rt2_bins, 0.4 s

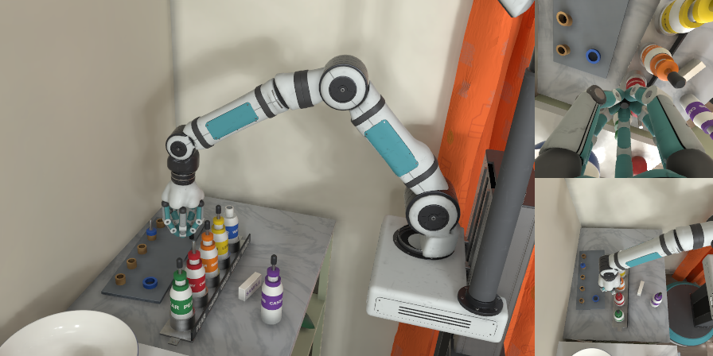R 662 66 203, 5 0 -100, -86 50 -4, 10, tips 0 -12 147, 13 -3 147, 8 11 147, -7 11 146, -11 -3 147. Base. Camera 139 1166 995, 23 -85 -46, -96 -28 4

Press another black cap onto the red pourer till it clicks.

0 96 153 152 127 130 128 255 128 128 128 128 127 128 127 128 127 128 128 128 128 128 128 128 128 128
